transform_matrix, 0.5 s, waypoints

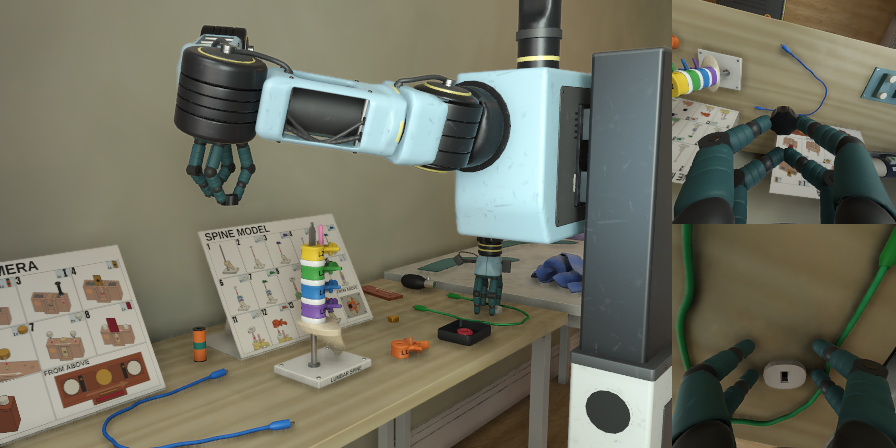R 410 -520 15, 2 1 -100, 32 -95 0, 59, tips 19 -38 131, 19 38 131, -19 38 131, -19 -37 131. L 438 297 368, 8 2 -100, -19 98 0, 21, tips 19 18 130, 19 -19 130, -19 -5 126, -19 5 126. Base. Camera -386 934 466, 66 -73 -15, -74 -67 -1
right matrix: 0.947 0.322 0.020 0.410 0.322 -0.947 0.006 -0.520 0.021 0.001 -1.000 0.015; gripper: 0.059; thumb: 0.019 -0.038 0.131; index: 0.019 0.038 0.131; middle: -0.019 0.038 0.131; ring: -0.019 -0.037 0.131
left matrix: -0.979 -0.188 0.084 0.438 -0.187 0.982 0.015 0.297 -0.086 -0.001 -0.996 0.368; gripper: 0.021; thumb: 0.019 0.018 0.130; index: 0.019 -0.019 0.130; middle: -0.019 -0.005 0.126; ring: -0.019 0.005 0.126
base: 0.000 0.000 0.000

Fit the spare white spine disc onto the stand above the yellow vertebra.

right matrix: 0.946 0.322 0.022 0.410 0.322 -0.947 0.008 -0.520 0.023 -0.001 -1.000 0.015; gripper: 0.050; thumb: 0.019 -0.033 0.131; index: 0.019 0.033 0.131; middle: -0.019 0.033 0.131; ring: -0.019 -0.033 0.131
left matrix: -0.979 -0.187 0.083 0.439 -0.187 0.982 0.017 0.296 -0.085 0.001 -0.996 0.368; gripper: 0.006; thumb: 0.019 -0.002 0.122; index: 0.017 0.012 0.113; middle: -0.019 0.010 0.117; ring: -0.019 -0.010 0.117
